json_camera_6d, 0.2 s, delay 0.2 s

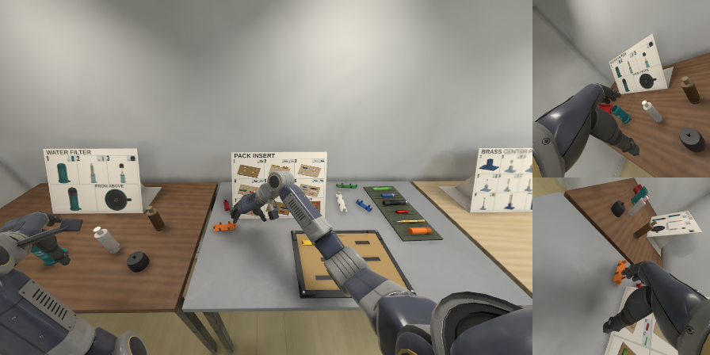R -67 168 707, 0 69 72, -100 2 -2, 96, tips 15 -12 123, 21 105 124, 4 106 125, -13 107 122, -27 102 103. L -514 155 441, -25 57 78, 60 72 -34, 96, tips 15 12 123, 21 -106 124, 4 -106 125, -13 -107 122, -28 -104 102. Base. Head -13 37. Camera 643, 0 -80 -60
{"right": {"position": [-0.067, 0.168, 0.707], "rotation": [0.024, 0.722, -0.691, -1.000, 0.015, -0.019], "gripper": 0.096, "thumb": [0.015, -0.012, 0.123], "index": [0.021, 0.105, 0.124], "middle": [0.004, 0.106, 0.125], "ring": [-0.013, 0.107, 0.122], "little": [-0.027, 0.102, 0.103]}, "left": {"position": [-0.514, 0.155, 0.441], "rotation": [0.759, -0.388, 0.523, 0.603, 0.723, -0.339], "gripper": 0.096, "thumb": [0.015, 0.012, 0.123], "index": [0.021, -0.106, 0.124], "middle": [0.004, -0.106, 0.125], "ring": [-0.013, -0.107, 0.122], "little": [-0.028, -0.104, 0.102]}, "base": [0.000, 0.000, 0.000], "head": [-0.220, 0.643]}

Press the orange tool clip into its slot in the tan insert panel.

{"right": {"position": [-0.156, 0.161, 0.725], "rotation": [0.037, 0.712, -0.702, -0.999, 0.015, -0.038], "gripper": 0.096, "thumb": [0.015, -0.012, 0.123], "index": [0.021, 0.106, 0.124], "middle": [0.004, 0.106, 0.125], "ring": [-0.012, 0.106, 0.122], "little": [-0.028, 0.104, 0.102]}, "left": {"position": [-0.514, 0.155, 0.441], "rotation": [0.759, -0.388, 0.522, 0.602, 0.723, -0.338], "gripper": 0.096, "thumb": [0.015, 0.012, 0.123], "index": [0.021, -0.106, 0.124], "middle": [0.004, -0.106, 0.125], "ring": [-0.013, -0.107, 0.122], "little": [-0.028, -0.104, 0.102]}, "base": [0.000, 0.000, 0.000], "head": [-0.220, 0.643]}
